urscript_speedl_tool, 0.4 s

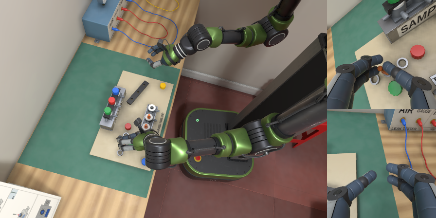R 34 787 613, -65 65 40, 34 -22 92, 16, tips 0 -17 146, 12 16 147, -12 16 147. L -58 820 248, -70 68 21, 62 45 64, 2, tips 0 11 145, 12 -6 146, -12 -10 146. Camera 880, 10 90 42, 99 -11 0

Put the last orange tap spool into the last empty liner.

speedl(in_tool([0.000, 0.000, 0.000, 0.00, 0.00, 0.00]), a=5) # right
rq_move(222) # right
set_thumb([0.000, 0.000, 0.000]) # right
set_index([0.000, 0.000, 0.000]) # right
set_middle([0.000, 0.000, 0.000]) # right
speedl(in_tool([0.121, 0.104, -0.105, 0.02, 0.00, 0.05]), a=5) # left
rq_move(255) # left
set_thumb([0.000, 0.000, 0.000]) # left
set_index([0.000, 0.000, 0.000]) # left
set_middle([0.000, 0.000, 0.000]) # left
